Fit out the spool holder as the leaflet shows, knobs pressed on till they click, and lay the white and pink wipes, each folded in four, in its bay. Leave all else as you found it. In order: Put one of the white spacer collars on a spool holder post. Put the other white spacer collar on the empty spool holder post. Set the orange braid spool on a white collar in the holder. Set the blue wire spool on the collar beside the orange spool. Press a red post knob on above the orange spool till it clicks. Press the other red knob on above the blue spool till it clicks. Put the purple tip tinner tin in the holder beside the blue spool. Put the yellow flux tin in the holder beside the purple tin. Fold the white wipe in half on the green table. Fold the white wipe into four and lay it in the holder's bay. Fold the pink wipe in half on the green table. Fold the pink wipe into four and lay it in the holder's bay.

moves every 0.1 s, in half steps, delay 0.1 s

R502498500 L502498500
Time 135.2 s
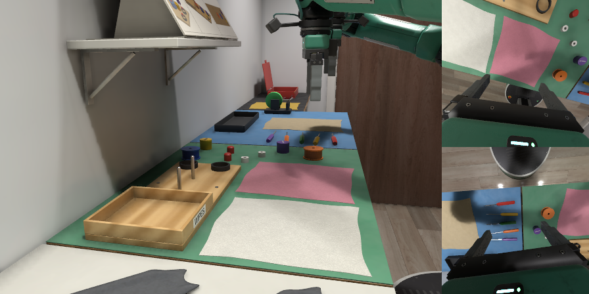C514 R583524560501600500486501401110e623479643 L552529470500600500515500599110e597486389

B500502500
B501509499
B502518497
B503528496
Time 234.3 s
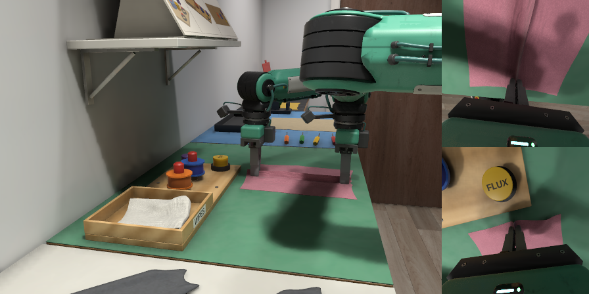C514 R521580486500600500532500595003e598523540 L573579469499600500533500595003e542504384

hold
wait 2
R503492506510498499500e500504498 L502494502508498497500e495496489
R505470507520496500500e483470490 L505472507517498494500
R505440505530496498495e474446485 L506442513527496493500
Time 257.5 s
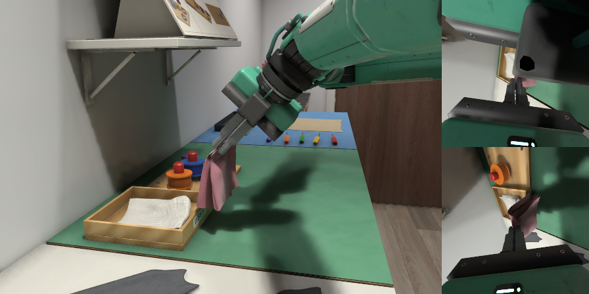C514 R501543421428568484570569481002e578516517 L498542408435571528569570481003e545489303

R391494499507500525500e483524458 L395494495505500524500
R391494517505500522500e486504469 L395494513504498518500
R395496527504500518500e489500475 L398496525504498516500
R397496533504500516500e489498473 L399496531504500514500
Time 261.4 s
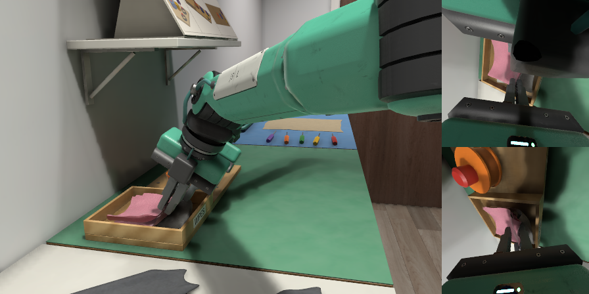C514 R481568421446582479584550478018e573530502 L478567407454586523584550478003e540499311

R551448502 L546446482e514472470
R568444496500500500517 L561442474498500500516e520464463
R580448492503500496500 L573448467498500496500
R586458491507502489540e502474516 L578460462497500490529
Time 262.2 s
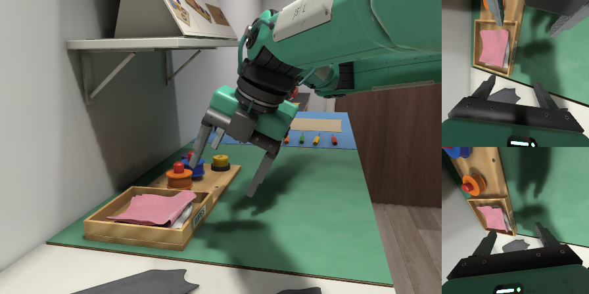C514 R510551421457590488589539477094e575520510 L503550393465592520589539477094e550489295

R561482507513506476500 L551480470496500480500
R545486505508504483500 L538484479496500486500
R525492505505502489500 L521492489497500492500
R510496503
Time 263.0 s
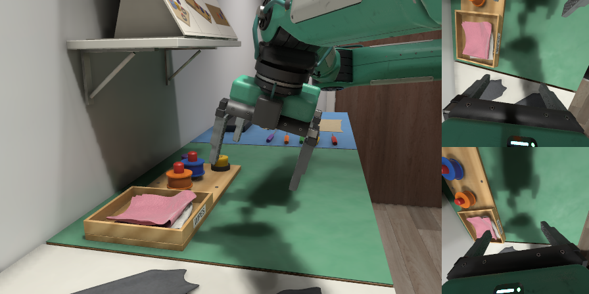C514 R521548422472596497593526476110e573515508 L513546387477596517593527476110e554487289

hold
R502498502
hold
hold
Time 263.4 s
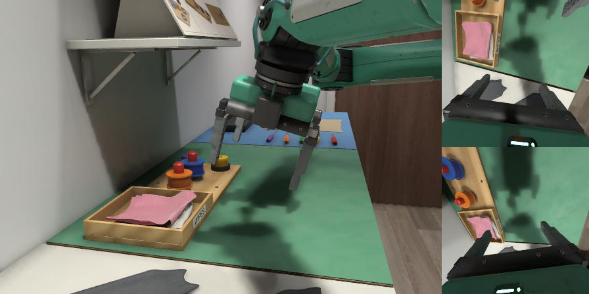C514 R521548422472596497593526476110e573515508 L513546387477596517593527476110e554487289

hold
hold
hold
hold
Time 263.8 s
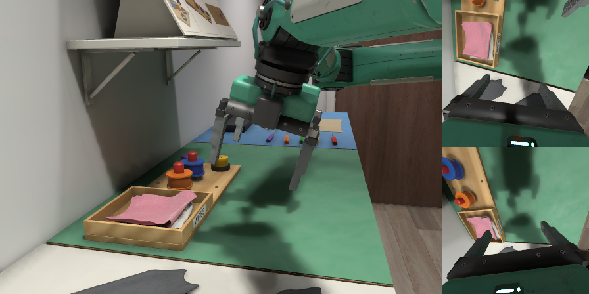C514 R522548422472596497593526476110e573515508 L513546387477596517593527476110e554487289

done
